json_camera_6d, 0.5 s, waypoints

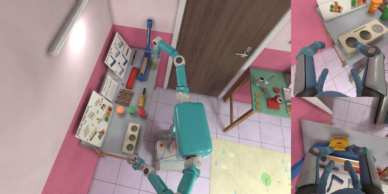R 105 -427 1835, -2 41 91, -71 63 -31, 40, tips 0 -27 123, 27 0 123, 0 26 123, -27 0 123. L -92 496 1405, -57 -12 81, 11 -99 -6, 90, tips 0 52 123, 51 0 123, 0 -52 123, -52 0 123. Base. Camera 1625, 1 -46 -89
{"right": {"position": [0.105, -0.427, 1.835], "rotation": [0.704, 0.653, -0.279, -0.709, 0.635, -0.307], "gripper": 0.040, "thumb": [0.000, -0.027, 0.123], "index": [0.027, 0.000, 0.123], "middle": [0.000, 0.026, 0.123], "ring": [-0.027, 0.000, 0.123]}, "left": {"position": [-0.092, 0.496, 1.405], "rotation": [-0.815, -0.053, -0.577, 0.110, -0.992, -0.065], "gripper": 0.090, "thumb": [0.000, 0.052, 0.123], "index": [0.051, 0.000, 0.123], "middle": [0.000, -0.052, 0.123], "ring": [-0.052, 0.000, 0.123]}, "base": [0.000, 0.000, 0.000]}

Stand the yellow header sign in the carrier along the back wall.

{"right": {"position": [0.095, -0.419, 1.864], "rotation": [0.679, 0.665, -0.311, -0.734, 0.604, -0.311], "gripper": 0.026, "thumb": [0.000, -0.018, 0.123], "index": [0.019, 0.000, 0.123], "middle": [0.000, 0.020, 0.123], "ring": [-0.017, 0.000, 0.123]}, "left": {"position": [-0.091, 0.496, 1.405], "rotation": [-0.815, -0.052, -0.577, 0.108, -0.992, -0.063], "gripper": 0.090, "thumb": [0.000, 0.052, 0.123], "index": [0.052, 0.000, 0.123], "middle": [0.000, -0.052, 0.123], "ring": [-0.052, 0.000, 0.124]}, "base": [0.000, 0.000, 0.000]}
